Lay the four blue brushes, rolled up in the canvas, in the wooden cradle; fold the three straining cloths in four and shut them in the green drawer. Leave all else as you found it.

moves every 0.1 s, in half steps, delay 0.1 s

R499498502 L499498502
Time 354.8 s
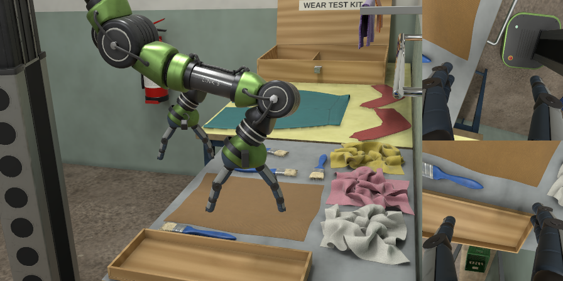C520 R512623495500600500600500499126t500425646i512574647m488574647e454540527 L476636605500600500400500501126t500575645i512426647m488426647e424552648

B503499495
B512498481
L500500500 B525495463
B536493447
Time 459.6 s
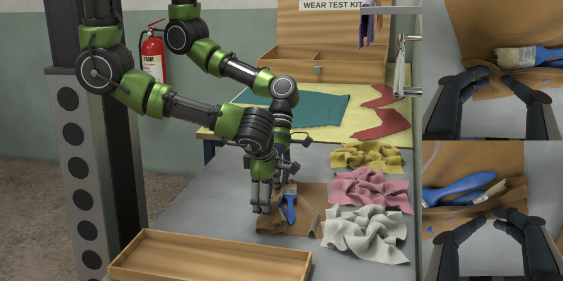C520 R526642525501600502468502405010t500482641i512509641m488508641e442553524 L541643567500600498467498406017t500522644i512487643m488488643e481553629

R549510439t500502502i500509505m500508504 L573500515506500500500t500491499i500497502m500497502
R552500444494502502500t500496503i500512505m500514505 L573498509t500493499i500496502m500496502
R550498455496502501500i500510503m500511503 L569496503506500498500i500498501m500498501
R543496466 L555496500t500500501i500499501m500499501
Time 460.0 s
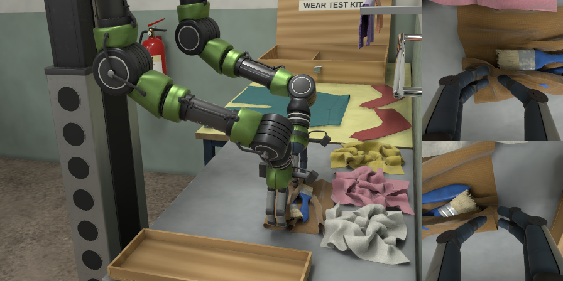C520 R534644515499600500467500406021t500480645i512518646m488518646e451553522 L552643568499600501467500406014t500517644i512485645m488486645e488553624

R527498480t500498500 L534496501t500501501i500499501m500499501
L515498501502500499500
hold
R500498500 L498500501
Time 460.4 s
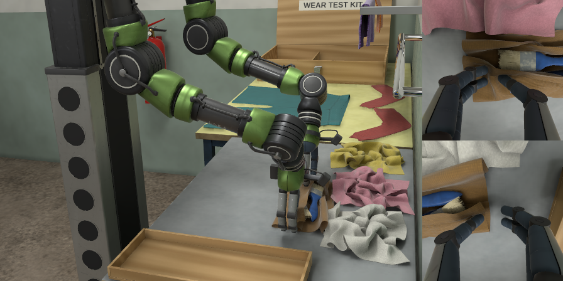C520 R539643512499600499466499406028t500477646i512522647m488522647e458553520 L558643568500600502467502406016t500518645i512484646m488485646e494552622

Lt500501500
R498500501 L498498501t500502501i500498501m500497501
R498500501 Lt500505501i500494501m500493501
Lm500493500
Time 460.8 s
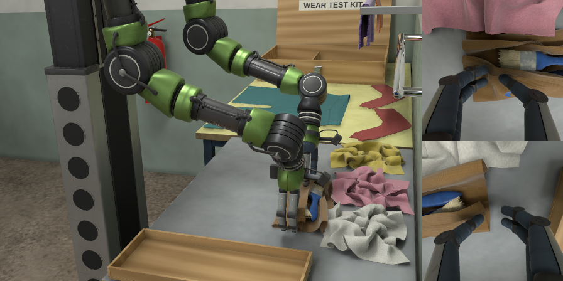C520 R539643512499600499466499406028t500477645i512522647m488522647e458552520 L558643568500600502467502406019t500519645i512483647m488484647e494552621

Lt500503500i500496500
L498500501
Rt500499500i500501500m500501500
R498494501t500497500i500503500m500503500 L498494501t500503500i500497500m500497500
R497486499m500503500 L499486503498500501500
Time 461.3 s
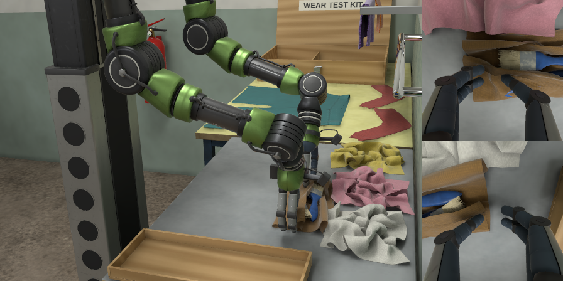C520 R539643512499600499466499406029t500476646i512523647m488522647e458553520 L558643568500600502467502406028t500523646i512478647m488478646e494552621

R496474499 L497472503
R493462498502498499500 L498460505496500499500
R488456496 L496454512
R483456489 L493456523
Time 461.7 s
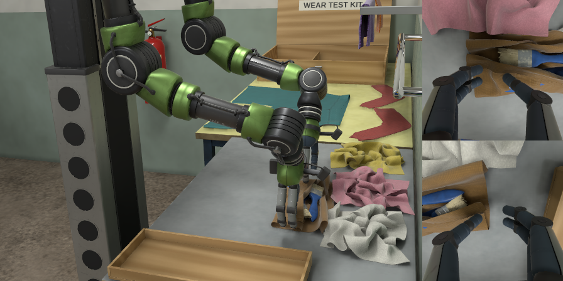C520 R538639511499600500467499406034t500474646i512525647m488525647e456553520 L558638568500600501467501406033t500526646i512475647m488475647e493553622

R476462481 L491466535
R468470475 L492474543
R464478470 L492482549
R462482469499500498500 L492484551
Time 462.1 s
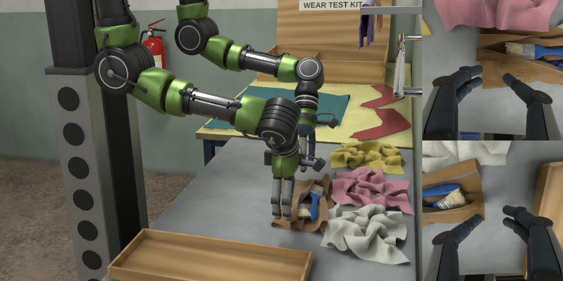C520 R535633508500600500467500406034t500474646i512525647m488525647e452553521 L557633574500600500467500406033t500526646i512475647m488475647e488553625

R462484469 L493484553
R460484470 L491484552
R462484471 L492486549
R465486474 L490488546
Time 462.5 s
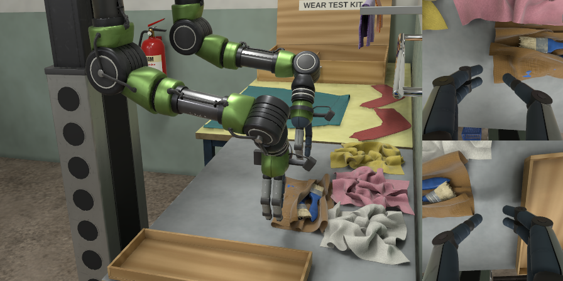C520 R529631503501600500467500406034t500474646i512525647m488525647e448553523 L556631582500600500467500406033t500526646i512475647m488475647e484553627

R471488478 L494488538500500500500
R477492483 L495490529
R483494489 L496494520
hold
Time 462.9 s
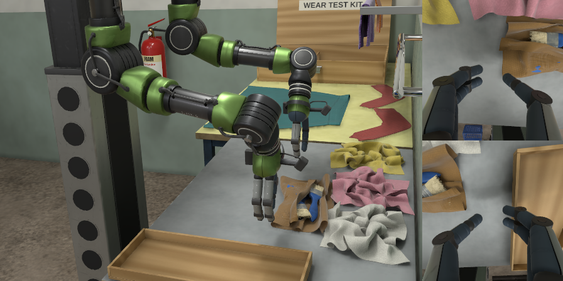C520 R524629500501600500467500406034t500474646i512525647m488525647e445553524 L555629588500600500467500406033t500526646i512475647m488475647e480553628

hold
hold
Rt500501500i500499500m500499500 Lt500499500i500501500m500501500
R503502508t500505500i500495500m500495500 L494502496t500494500i500506500m500505500
R506506517 L490504491
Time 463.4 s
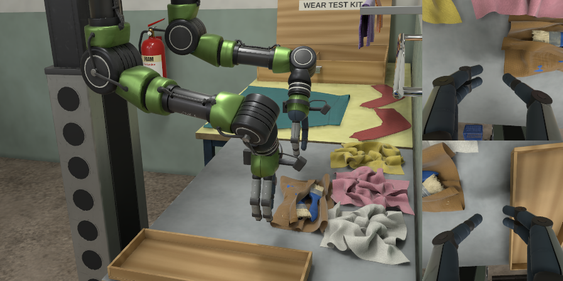C520 R524629499500600500467500406033t500474646i512525647m488524647e445553524 L555629589500600500467500406032t500525646i512476647m488476647e480553628

R512510530t500505500i500495500m500495500 L483510483t500494500i500506500m500505500
R516512541t500505500i500495500m500495500 L481512477t500494500i500506500m500505500
R520512546500500500500t500505500i500495500m500495500 L478516474t500494500i500506500m500505500
R521514548t500505500i500495500m500495500 L477516472t500494500i500506500m500505500
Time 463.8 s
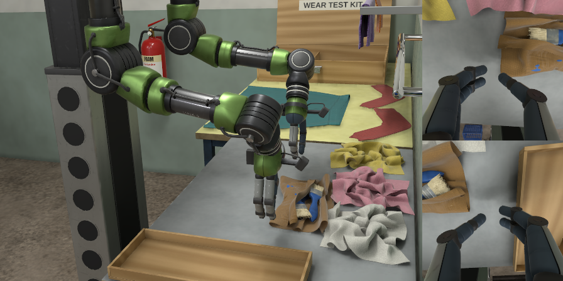C520 R526630504500600500467500406020t500481646i512518647m488518647e445553524 L553630586500600500467500406017t500517646i512483647m488482647e479553629

R521514548t500505500i500495500m500495500 L476516472t500494500i500506500m500505500
R519514548t500505500i500495500m500495500 L476516472m500505500
R520514550t500503500i500497500m500498500 L476520474m500505500
R519516548t500506498i500495498m500496498 L479522476t500496498i500504498m500503499
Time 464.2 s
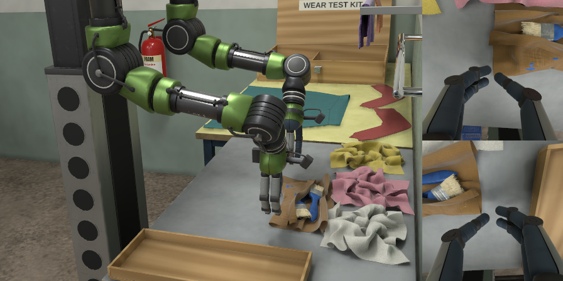C520 R529633511500600500467500406009t500487646i512513647m488512647e446553524 L550633581500600500467500406005t500511646i512489647m488488647e479553629

R518522545500500500500t500502500i500497500m500497500 L482526479t500500499i500501500m500502500
R516528539t500504498i500496499m500496499 L486530484t500501500
R512534530t500508497i500493498m500493498 L490532491
R508536518t500501500i500499500m500499500 L492530496
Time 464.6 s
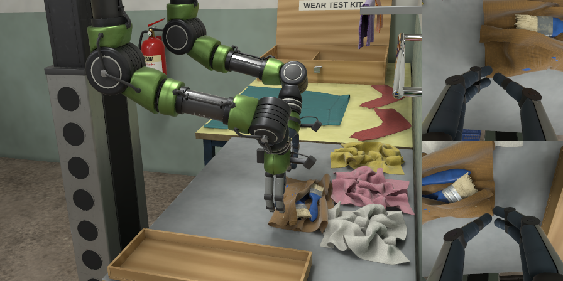C520 R532636518500600500467499406000t500491644i512509646m488509646e447553523 L547637578500600500467500406002t500510645i512491647m488490647e479553629

R501532510t500497502i500502501m500502501 L495526498
R498526507 L496518499
L497510499
R499506503
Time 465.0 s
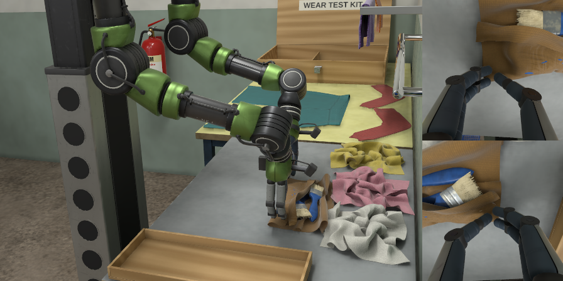C520 R533642520500600500467500406001t500490645i512509646m488509646e450553522 L546642578500600500467500406003t500511645i512491647m488490647e480553629

hold
L498500501
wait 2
R500500500 L498500501
R498502501 L498502501
R498506501 L498504501
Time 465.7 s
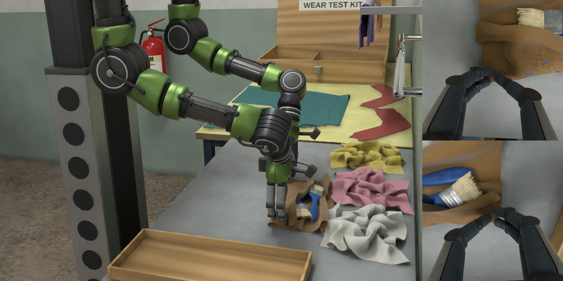C520 R533642520500600500467500406002t500490645i512509646m488509646e450553522 L546642578500600500467500406003t500511645i512491647m488490647e480553629

R498508501 L498506501
R498508501 L498508501
R498510501 L498510501
R498510501 L500510500
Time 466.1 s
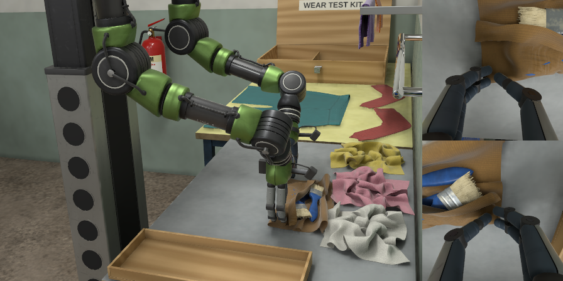C520 R533643520500600500467500406002t500490645i512509646m488509646e450553522 L546643578500600500467500406003t500511645i512491647m488490647e481553629

R498510501 L498510501
R498506501 L500508500
R498504501 L498506501
hold
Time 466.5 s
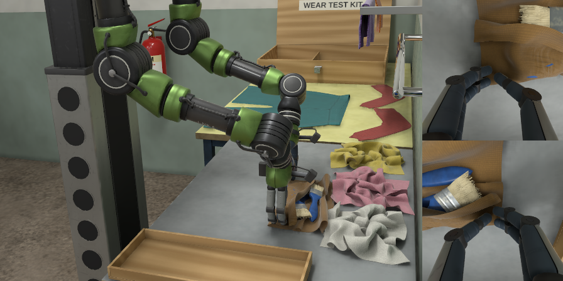C520 R533645520500600500467500406002t500490645i512509646m488509646e451553522 L546645577500600500467500406003t500511645i512491647m488490647e481553628

R498502501
hold
L498500501
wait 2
L498500501
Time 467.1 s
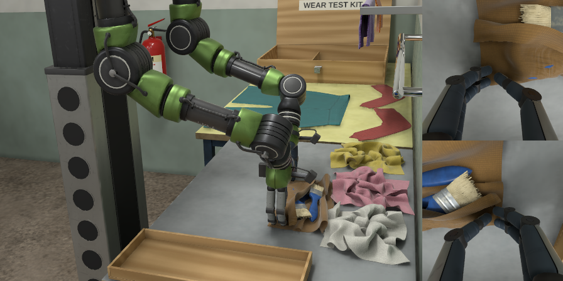C520 R533645520500600500467500406002t500490645i512509646m488509646e451553522 L546645577500600500467500406003t500511645i512491647m488490647e482553628

R498502501 L498502501
L498504501
L498504501
L498504501
Rt500499500 L498504501
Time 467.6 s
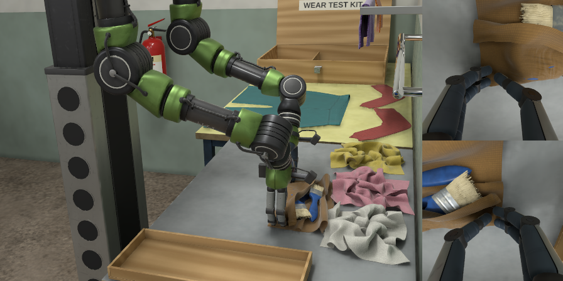C520 R533646520500600500467500406002t500490645i512509646m488509646e451553522 L546646577500600500467500406003t500511645i512491647m488490647e482553628

R498500501
hold
hold
hold
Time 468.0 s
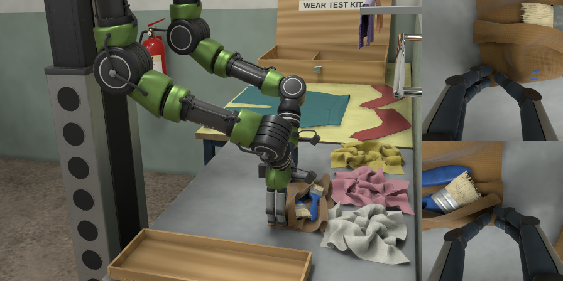C520 R533646520500600500467500406002t500489645i512509646m488509646e451553522 L546646577500600500467500406002t500511645i512491647m488491646e482553628

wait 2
R500502500 Li500499500
R500504500 Lm500499501
hold
R498502501 Li500499500
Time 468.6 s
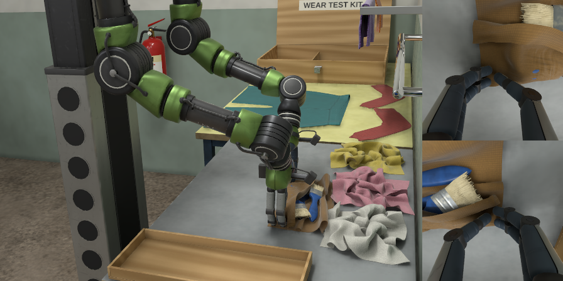C520 R533646520500600500467500406002t500490645i512509646m488509646e452553522 L546646577500600500467500406002t500511645i512491647m488491646e482553628

R494500502 L496504501m500498501
R491500503 L492502503
R485502505 L485502505
R479502507i500501501 L477502508
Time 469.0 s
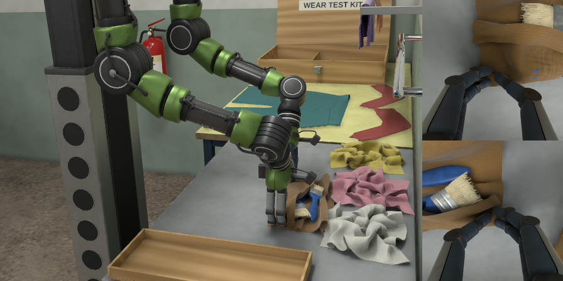C520 R533646520500600500467500406002t500490645i512509646m488509646e451553522 L546646577500600500467500406002t500511645i512490646m488491646e482553628

R472502510t500500501m500501501 L470502511t500500501
R466502512i500502501 L466502512
R462502513 L462502513
R460502514 L461504516501500502500m500497501
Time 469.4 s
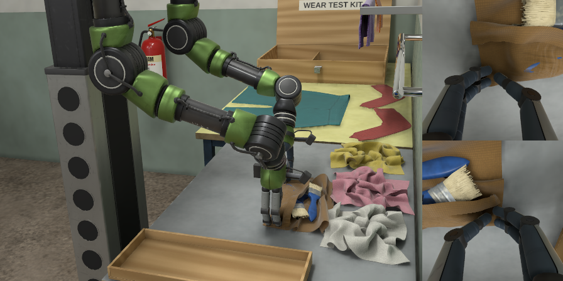C520 R530646521500600500467500406002t500490646i512509647m488509647e448553523 L543646579500600500467500406002t500510646i512490646m488491647e479553630

R460502514t500499500 L461504516t500501500
R460504514 L461504516i500501500
R460504514i500501500 L460502514
R460502514t500499500 L460502514
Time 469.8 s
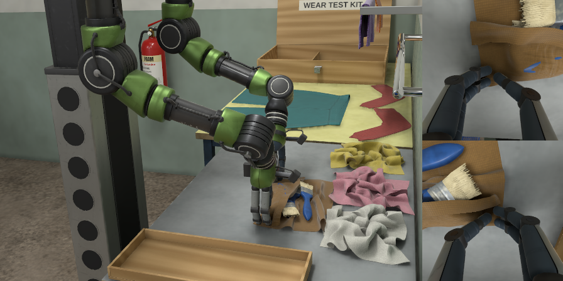C520 R524646523500600500467500406002t500490646i512510647m488509647e442553524 L537646581500600500467500406002t500510646i512490646m488490647e474552632

R462502513 L462502513
R468502511 L468504511t500501500
R475502509 L475504509
R483502506t500499501 L483502506
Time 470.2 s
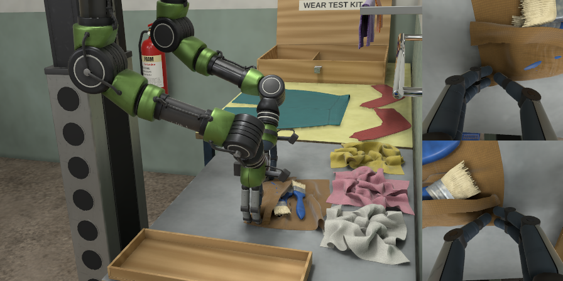C520 R519646525500600500467500406003t500489645i512510646m488509647e437552525 L532646582500600500467500406002t500510645i512491646m488490647e469552635

Lm500498501
Rm500502501 Li500499501
Rm500502500
R496504499 Lt500501501
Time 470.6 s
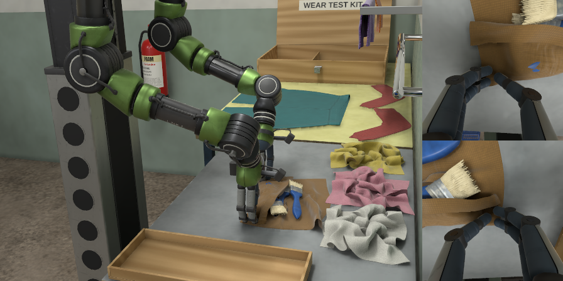C520 R517646526500600500467500406003t500490646i512510647m488509647e435552525 L530646583500600500467500406003t500511645i512491647m488490647e468551635

Li500499500
hold
R494502502t500498500 L494504502t500501500
R487502505 L489504504
R479502505 L481504507
R467502509 L472502510
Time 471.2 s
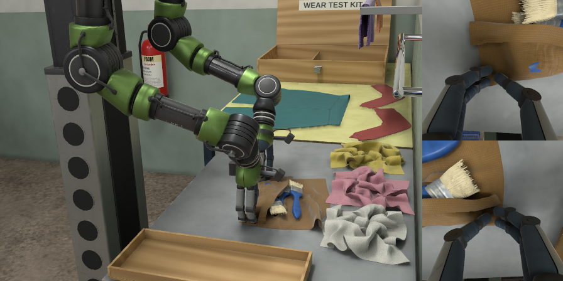C520 R516646526500600500467500406004t500489645i512510646m488510646e435552526 L530646583500600500467500406003t500511645i512491647m488490647e468551636

R460502512i500501501 L466502512
R454502514m500500501 L462502513
R452502515 L462504511
R452502515 L462504511
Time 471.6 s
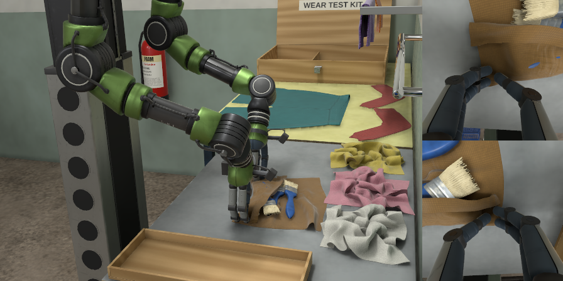C520 R511646527500600500467500406004t500489645i512509647m488510646e430551526 L525646584500600500467500406003t500511645i512491646m488490647e464551638

R452502515t500500501 L462504511
R453504512t500501500 L462502511m500499501
R453502512 L462504511
R453502512 L462504511
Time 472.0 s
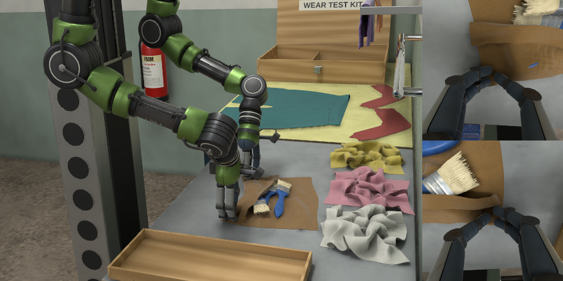C520 R504646529500600500467500406003t500489646i512509647m488509647e424550527 L520646586500600500467500406003t500511645i512491646m488490647e461549641

R452502515m500502501 L462504511
R452502515 L462504511
R452504515 L462504513m500498501
R454502514 L462504513
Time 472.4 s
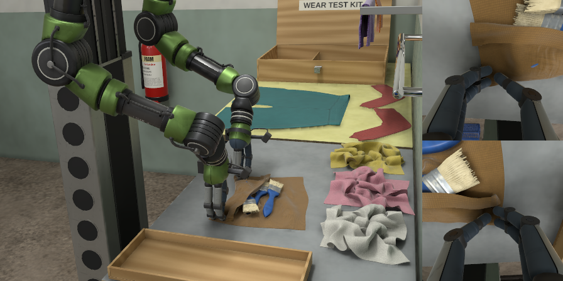C520 R497646531500600500467500406003t500489646i512509647m488509647e418548528 L514646587500600500467500406003t500511645i512491646m488491647e457548644

R454502514 L462504513
R458502513 L465504510t500500501m500497501
R462504511m500502500 L470504511
R471504508 L475504509
